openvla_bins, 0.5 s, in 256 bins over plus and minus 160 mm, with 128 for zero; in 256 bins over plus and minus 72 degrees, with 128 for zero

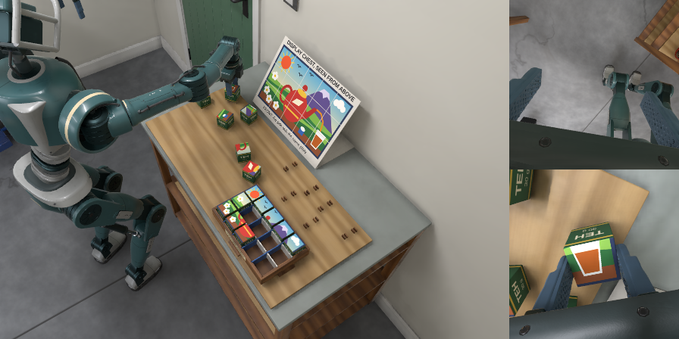R -90 -329 1648, 0 59 81, 38 -75 54, 47. L -707 -616 1571, 0 59 81, 81 47 -35, 110. Base. Camera 2011, 0 -59 -81

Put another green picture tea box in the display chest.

140 153 36 126 144 151 99 128 128 128 128 128 128 255 128 128 128
